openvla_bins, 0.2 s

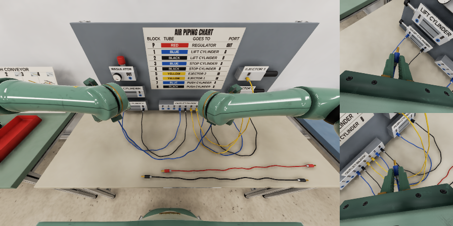R 200 7 479, 39 10 92, 82 42 -39, 12. L -228 -4 460, -39 11 92, 82 -42 40, 12. Base. Head 0 47. Camera 1385, 0 -68 -73

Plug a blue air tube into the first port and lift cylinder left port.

96 124 146 129 114 113 0 118 109 133 129 143 144 0 128 128 128 128 128
